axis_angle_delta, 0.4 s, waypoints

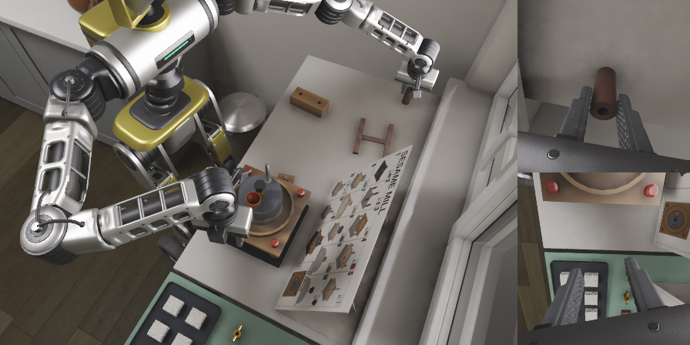R 429 -220 233, 0 0 -100, 89 45 0, 46. L 498 573 51, -6 25 -97, -98 -21 0, 28. Base. Camera 716 -427 1033, -36 40 -85, 78 62 -3

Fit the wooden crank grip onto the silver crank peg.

right position: 0.0 0.0 0.0; rotation: -0.13 -0.06 -0.99 0.4
left position: -0.1 -0.3 1.7; gripper: 1.4
base: 0.0 0.0 0.0
